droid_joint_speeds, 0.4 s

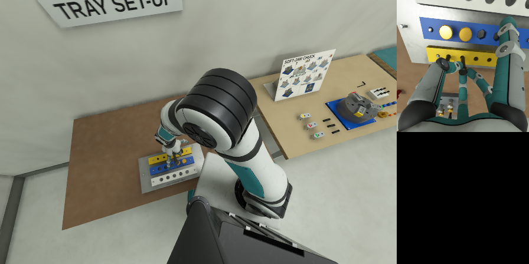R joints -75 32 124 0 24 0, 166 411 95, 0 0 -100, 26 97 0, 12, tips 0 -14 145, 96 -31 142, 9 12 146, -8 11 145, -89 -29 145. Torso joints 803. Base. Head 18 66. Camera -3 208 875, 39 12 -91, 30 -95 0

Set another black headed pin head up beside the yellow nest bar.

[0.01, 0.02, 0.00, 0.00, -0.02, -0.01, 1.00, 0.000, 0.000, 0.000, 0.000, 0.000, 0.000, 0.002, 0.000, 0.000, 0.000, 0.000, 0.000, 0.000, 0.000, 0.000, 0.000, 0.000, 0.000, 0.000, 0.00, 0.00]
